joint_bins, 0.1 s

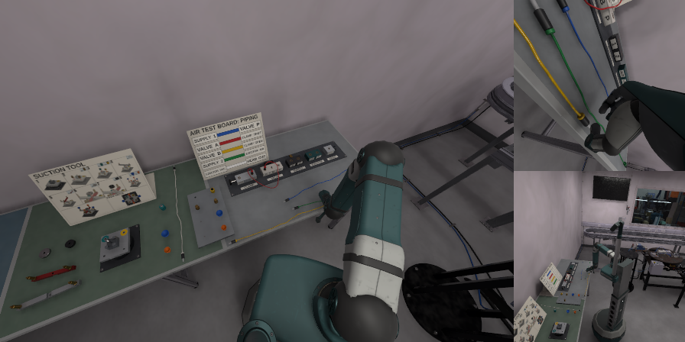R joints 2 70 113 -48 -45, 552 -27 892, 25 -43 -87, 84 54 -2, 12, tips 18 28 107, 18 66 107, 6 43 74. Torso joints 876. Base. Head 18 55. Camera 8 195 1817, 55 18 -82, 31 -95 0

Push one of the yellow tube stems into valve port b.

128 133 124 127 128 33 128 128 128 128 128 128 128 128 128 128 128 128 128 128 128
